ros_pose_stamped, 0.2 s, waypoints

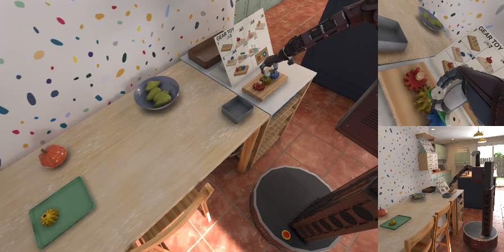R 559 -160 101, 0 1 -100, 86 51 0, 31, tips 13 18 104, 20 61 105, 6 62 105, -8 34 55, -18 33 50. Base. Camera 54 605 809, 54 -25 -81, -55 -83 -11
pose: {position: {x: 0.5585, y: -0.1598, z: 0.1007}, orientation: {x: -0.497, y: -0.868, z: -0.002, w: 0.001}}
gripper: {position: 0.0310}
thumb: {thumb_x: 0.0132, thumb_y: 0.0177, thumb_z: 0.1044}
index: {index_x: 0.0197, index_y: 0.0611, index_z: 0.1049}
middle: {middle_x: 0.0056, middle_y: 0.0616, middle_z: 0.1054}
ring: {ring_x: -0.0083, ring_y: 0.0343, ring_z: 0.0551}
little: {little_x: -0.0179, little_y: 0.0327, little_z: 0.0500}
base: {forward: 0.0000, left: 0.0000, turn_left: 0.000}

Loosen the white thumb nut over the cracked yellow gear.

pose: {position: {x: 0.5594, y: -0.1608, z: 0.1010}, orientation: {x: -0.560, y: -0.829, z: -0.003, w: 0.002}}
gripper: {position: 0.0309}
thumb: {thumb_x: 0.0135, thumb_y: 0.0172, thumb_z: 0.1045}
index: {index_x: 0.0200, index_y: 0.0616, index_z: 0.1048}
middle: {middle_x: 0.0056, middle_y: 0.0615, middle_z: 0.1054}
ring: {ring_x: -0.0083, ring_y: 0.0347, ring_z: 0.0552}
little: {little_x: -0.0179, little_y: 0.0323, little_z: 0.0498}
base: {forward: -0.0001, left: -0.0001, turn_left: 0.000}
